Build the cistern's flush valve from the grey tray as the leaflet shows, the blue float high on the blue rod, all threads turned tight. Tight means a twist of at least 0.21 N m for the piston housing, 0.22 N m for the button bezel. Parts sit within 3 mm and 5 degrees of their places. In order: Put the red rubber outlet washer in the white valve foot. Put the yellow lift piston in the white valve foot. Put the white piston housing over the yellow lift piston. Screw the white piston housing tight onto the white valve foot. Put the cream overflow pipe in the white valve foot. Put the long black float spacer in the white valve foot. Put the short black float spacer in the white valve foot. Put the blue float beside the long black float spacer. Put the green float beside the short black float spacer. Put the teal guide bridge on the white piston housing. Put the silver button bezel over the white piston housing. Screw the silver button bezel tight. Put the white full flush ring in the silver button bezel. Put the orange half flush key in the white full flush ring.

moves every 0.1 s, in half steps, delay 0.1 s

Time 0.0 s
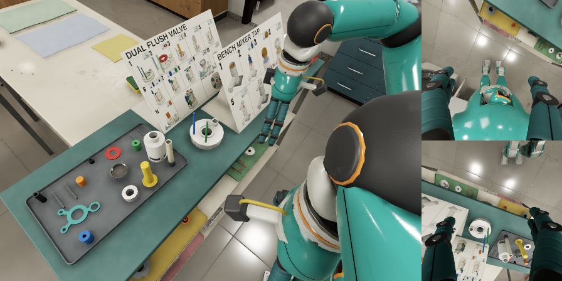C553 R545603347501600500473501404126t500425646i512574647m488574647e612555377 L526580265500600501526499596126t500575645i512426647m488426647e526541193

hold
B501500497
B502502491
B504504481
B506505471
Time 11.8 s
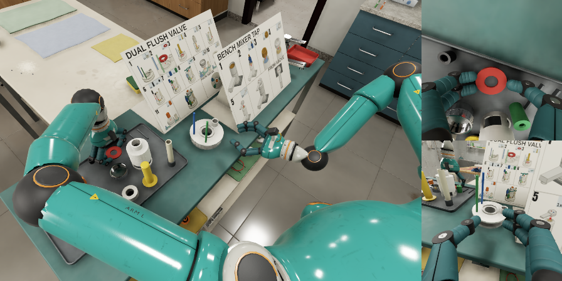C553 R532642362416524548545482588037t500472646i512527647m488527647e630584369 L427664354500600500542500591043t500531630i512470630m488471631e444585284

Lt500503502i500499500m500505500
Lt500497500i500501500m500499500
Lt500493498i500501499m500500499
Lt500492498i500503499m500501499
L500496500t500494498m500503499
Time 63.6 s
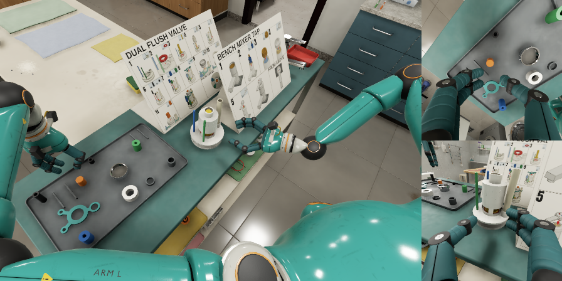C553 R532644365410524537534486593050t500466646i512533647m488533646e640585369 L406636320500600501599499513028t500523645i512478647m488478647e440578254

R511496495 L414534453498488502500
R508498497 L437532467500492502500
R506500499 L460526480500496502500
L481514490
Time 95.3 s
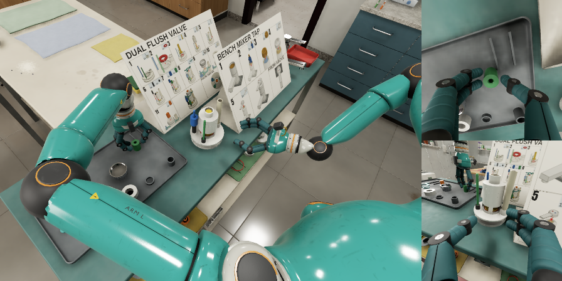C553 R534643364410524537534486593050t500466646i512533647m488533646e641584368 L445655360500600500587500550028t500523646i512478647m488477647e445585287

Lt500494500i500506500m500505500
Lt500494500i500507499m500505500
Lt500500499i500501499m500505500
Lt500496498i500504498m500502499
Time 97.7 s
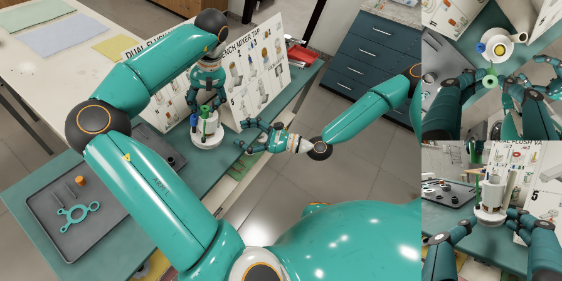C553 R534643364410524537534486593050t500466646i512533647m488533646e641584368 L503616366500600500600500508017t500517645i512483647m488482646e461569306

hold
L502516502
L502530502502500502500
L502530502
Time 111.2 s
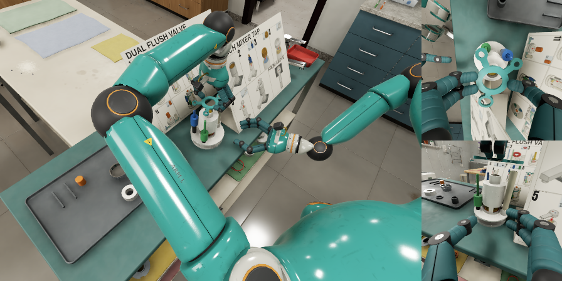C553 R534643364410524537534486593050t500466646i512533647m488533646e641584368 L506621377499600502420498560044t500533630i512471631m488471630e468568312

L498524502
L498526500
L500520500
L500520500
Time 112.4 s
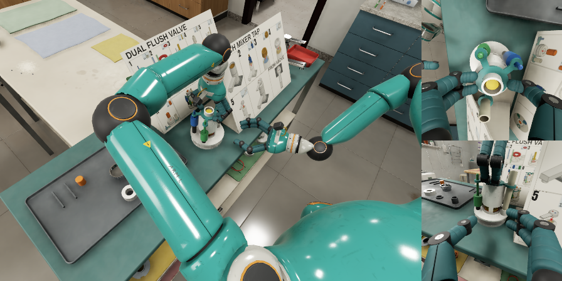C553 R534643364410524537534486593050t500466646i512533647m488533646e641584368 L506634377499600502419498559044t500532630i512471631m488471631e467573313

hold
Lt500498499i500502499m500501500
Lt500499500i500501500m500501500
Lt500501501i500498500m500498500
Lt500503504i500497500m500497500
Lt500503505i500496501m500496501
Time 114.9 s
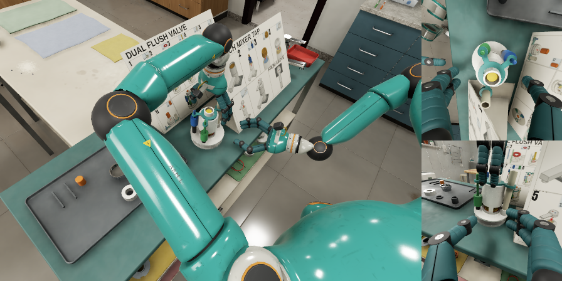C553 R534643364410524537534486593050t500466646i512533647m488533646e641584368 L506628377499600502419498559123t500569646i512429647m488429647e467571313

hold
hold
R490504503500502500500 L490482495500498500500t500490500i500509500m500509500
R477508508 L477464488t500487500i500512500m500512500
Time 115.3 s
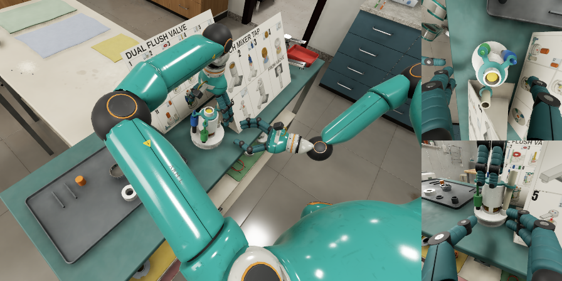C553 R534643364410524537534486593050t500466646i512533647m488533646e640584368 L506628377499600502419498559126t500574645i512426647m488426647e467570312

R465512510500504500500 L451464471500496500500t500489500i500511500m500511500
R459516512500506500500 L422478452498494500500t500492499i500511499m500510499e450486439
R454518513500508500500 L402496440498492500500t500494500i500511500m500511500
R456520514500510500500 L392512435498490498500t500495500i500511500m500511500
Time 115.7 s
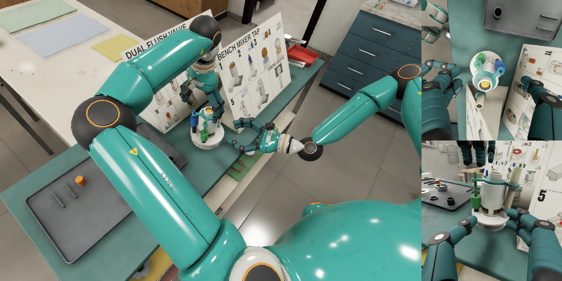C553 R527646366412524540538485592050t500466646i512533647m488533646e631588369 L493621369499600502417498556100t500559646i512442647m488442647e457568300

R460524514500510500500 L390528435498488498500t500494500i500512500m500512500
R463522512500508500500 L390534435498488500500t500493500i500512500m500511500
R473520509e466514499 L392540437498488500500t500492500i500510500m500510500
R485520507500502500500 L394544437498488500500t500492500i500505500m500505500
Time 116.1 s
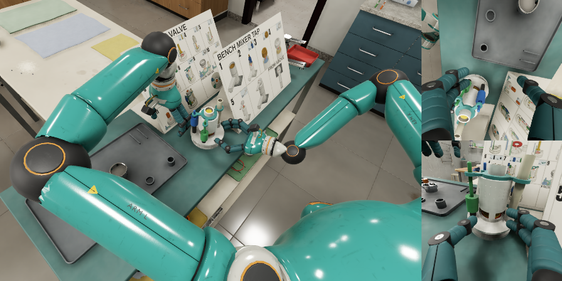C553 R518650369414524545543486589050t500466646i512533647m488533646e622592369 L469627355499600501413499549079t500552646i512456647m488456647e446573281

R494516503 L396548437498488500500t500492500i500503500m500504500
R498512502 L400550440498488500500t500492500
R500510500 L405554444500490500500t500501500i500504500m500504500
R500512500 L417554449500494500500t500499500i500501500m500501500
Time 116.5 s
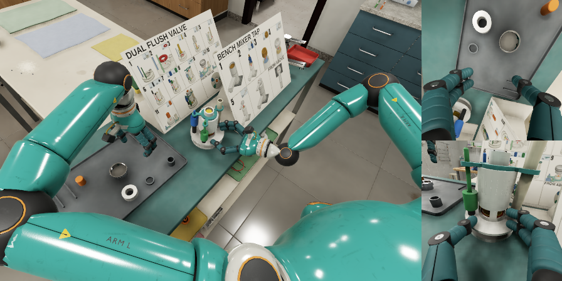C553 R517653370414524546544485589050t500466646i512533647m488533646e620595369 L448638341500600500409500541065t500543646i512460647m488460647e441577266

R500514500 L439546464500496500500t500498500i500502500m500502500
R502518500 L464536480500496500500t500493499i500503499m500504499
Rm500499501 L485522492t500500499i500499500m500500499
Rt500499500m500498501 L494508499t500499500m500498500
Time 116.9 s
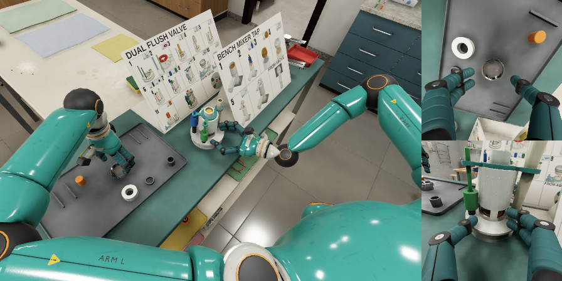C553 R517654370414522546544485589050t500467646i512533647m488534646e621596369 L436647334500600500407500538059t500540645i512463646m488464646e440578260

hold
Rm500498500
hold
Rm500498500
L500500504
hold
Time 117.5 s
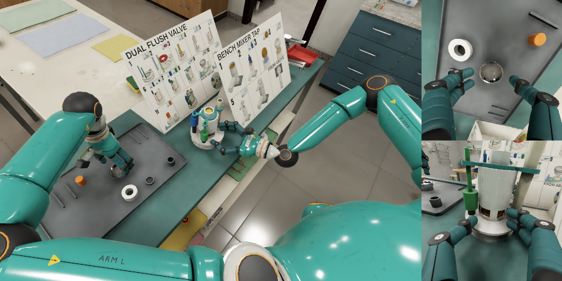C553 R517654370414522546544485589050t500466645i512533647m488534647e620596370 L436647334500600500407500538061t500540646i512461647m488461647e440578260

Rm500497500
hold
Rt500499500
hold
L498510504t500498500i500502500m500502500
L497530506t500494500i500504500m500504500e501500510
Rm500497500 L497542506t500498500i500501500m500501500e501502512
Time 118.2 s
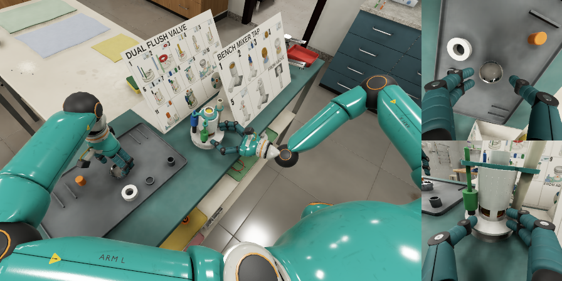C553 R517654370414522546544485589050t500466645i512533647m488534647e620596370 L436650334500600500407500538058t500538646i512463647m488463647e440579261

L500538504t500495499i500504499m500504499
L500526500t500501500i500501500m500501500
L498512500i500499500m500499500
L498504502i500499500m500499500
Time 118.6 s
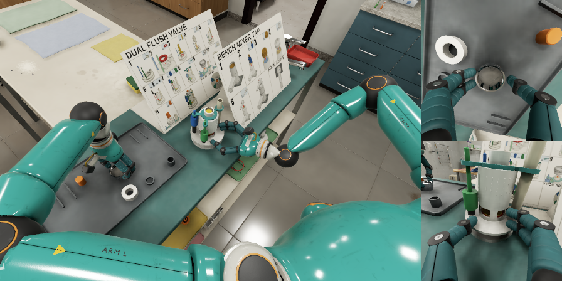C553 R517654370414522546544485589050t500466645i512533647m488534647e621596370 L436655334500600500407500538055t500536645i512464646m488464646e440579263

Rm500496500 Li500499500m500499500
hold
Lt500495500i500505500m500505500
hold
Lt500495500i500505500
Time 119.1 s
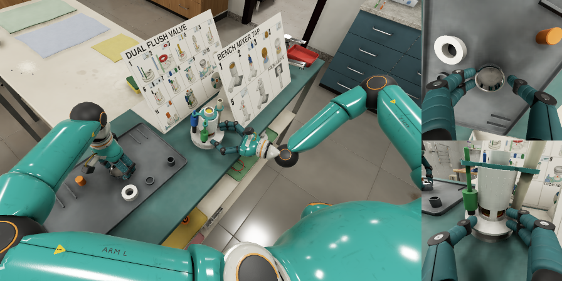C553 R517654370414522546544485589050t500466645i512533647m488533647e621596370 L436655335500600500407500538050t500534646i512467646m488467646e440579263

Lt500495500i500505500m500505500
R500518500 Lt500498500i500505500m500505500
Li500501500m500501500
Lt500490498i500506499m500505499
Rm500496499 Lt500481494i500512497m500511497
Lt500477492i500517496m500516496
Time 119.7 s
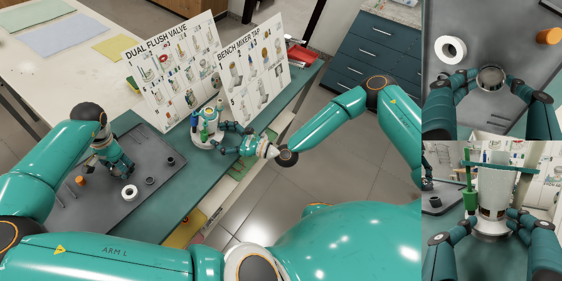C553 R517654370414522546544485589050t500466645i512533647m488533647e620596370 L436655335500600500407500538044t500530645i512469647m488469646e440579263

Lm500517496
L500490502t500479493i500519495m500518495
L504472502
L517454512
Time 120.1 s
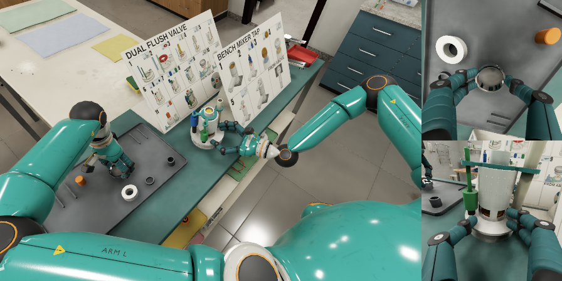C553 R517654370414522546544485589050t500466645i512533647m488534646e621596370 L436653335500600500407500538043t500529645i512469647m488469646e440579262

Rm500495500 L540440526
L562434540
L578434548498502500500
L585438553
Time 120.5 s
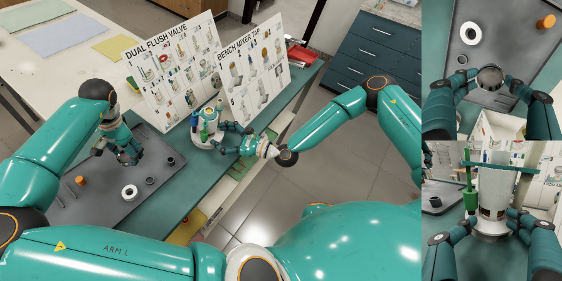C553 R517654370414522546544485589050t500466645i512533647m488533646e621596370 L448639342500600500408500538043t500529645i512469647m488469646e441576269

L589442557e522476565
Rt500499501m500495500 L591446557e529474573
L593450558500502500500e533478574
L595454558e539478574
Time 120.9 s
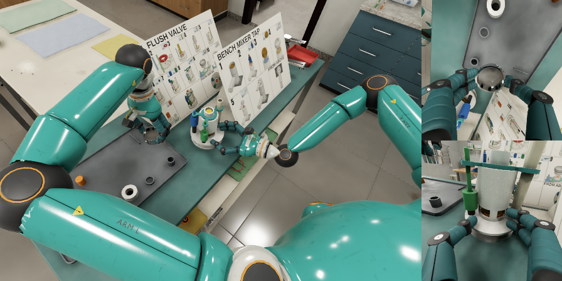C553 R517654370414522546544485589050t500466646i512533647m488533647e620596370 L468627354500600500408500539043t500529645i512469646m488469646e447571284

L594454560
L594456560
L596462562
Rt500499500 L592466560500502500500
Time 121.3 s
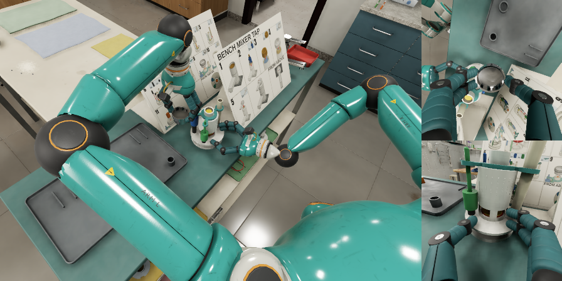C553 R517654370414522546544485589050t500466646i512533647m488533647e621596369 L489617368500600500408500540043t500529645i512469646m488469646e458567301

L585474553
L566486543
L545500531
L524506517
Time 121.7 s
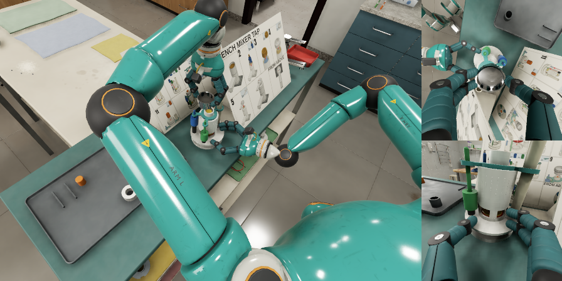C553 R517654370414522546544485589050t500466646i512533647m488533647e620596369 L504614377500600499408500540043t500529645i512469646m488469646e469565312

L507506507
hold
Rm500495499
hold
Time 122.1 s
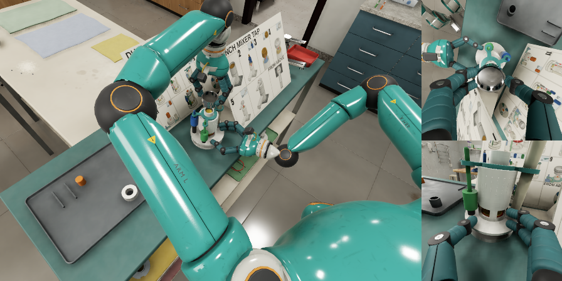C553 R517654370414522546544485589050t500466646i512533647m488533647e620596369 L505614377500600500409500540043t500529645i512469646m488469646e470566313

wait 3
L498502502
hold
hold
L498516502
L500530502
L500536502e496510502
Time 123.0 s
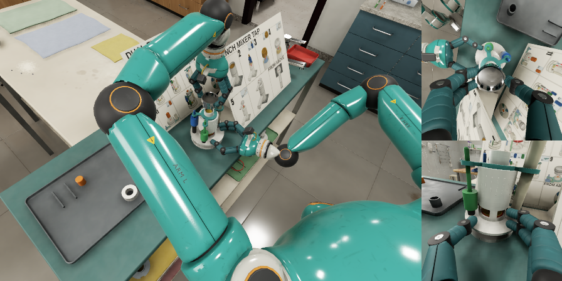C553 R517654370414522546544485589050t500466646i512533647m488533646e621596369 L505617377500600500408500540043t500529645i512469646m488469646e469567313

L498532502e496506500
L498526502
L500520502
L498518502
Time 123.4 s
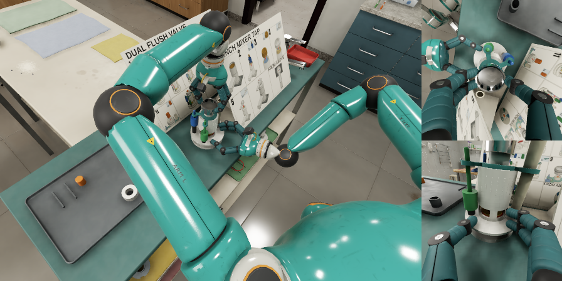C553 R517654370414522546544485589050t500466646i512533647m488533646e621596370 L505623378500600500408500540043t500529645i512469646m488469646e469568313

L498516502
L498510502
L498506502
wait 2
Rt500500499 L498506502500518500500t500476492i500521494m500520495
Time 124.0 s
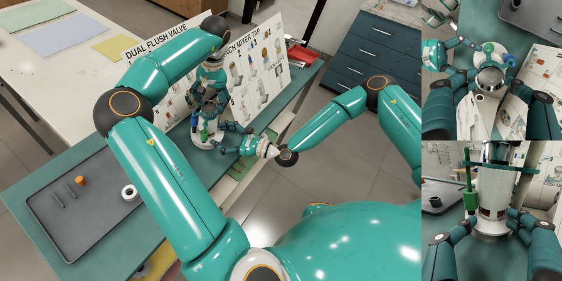C553 R517654370414522546544485589050t500466646i512533647m488533646e621596370 L505624377500600500409500540042t500530645i512470646m488470646e468569313

Rt500500499 L498506502500538500500t500475492m500521495
Rt500500499 L498506502500560500500
Rt500500501m500495500 L500506502500578502500
L500506502500590502500
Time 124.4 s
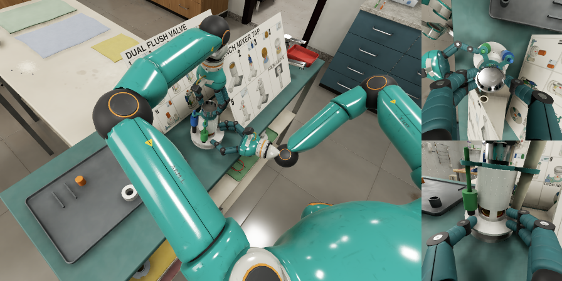C553 R517654370414522547544485588050t500465645i512533647m488533646e620596370 L505624378501600500426500568042t500530645i512470646m488470646e468571313

L500506502500596500500
L498506502498598500500e500506502
L498506502500598500500
L500506502500592500500
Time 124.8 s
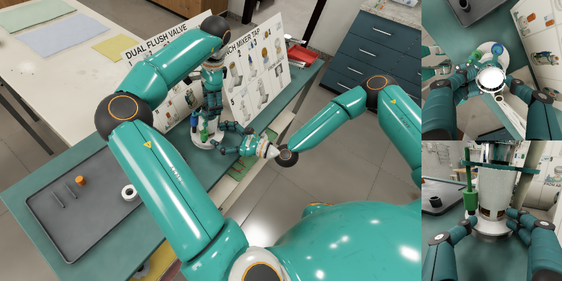C553 R517654370414522546544485589050t500466646i512533647m488533647e620596369 L505624378500600500487500599042t500530645i512470646m488470646e468572314

L498506502500582500500
L498506502500564500500
L498506502500542500500
L498506502500522500500
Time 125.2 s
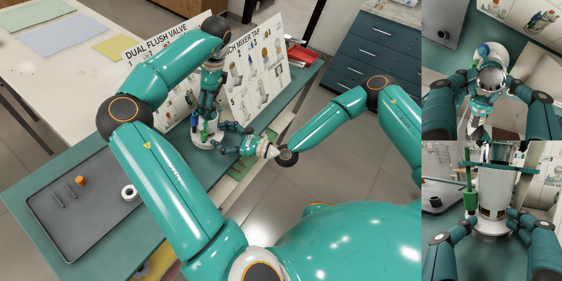C553 R517654370414522546544485589050t500466646i512533647m488533647e621596369 L505625378500600500539500592042t500530645i512470646m488470646e467574314

hold
hold
Lt500480494i500516496m500516496
Lt500493499i500506499m500505499
Lt500501500i500499500m500499500
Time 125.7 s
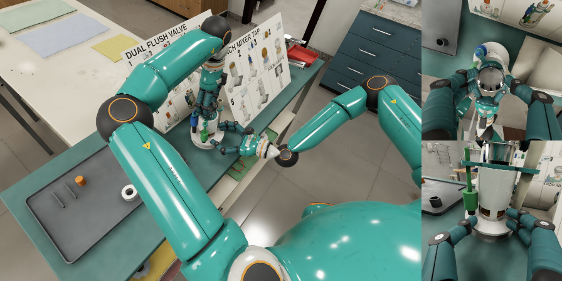C553 R517654370414522546544485589050t500466646i512533647m488533647e621596369 L505625378500600500544500590045t500531645i512469646m488469646e467574314

Lt500502500i500498500m500498500
Rm500494499 Lt500503500i500497500m500497500
hold
Li500498500m500498500
Lt500501500i500499500m500499500
L498498502t500501500
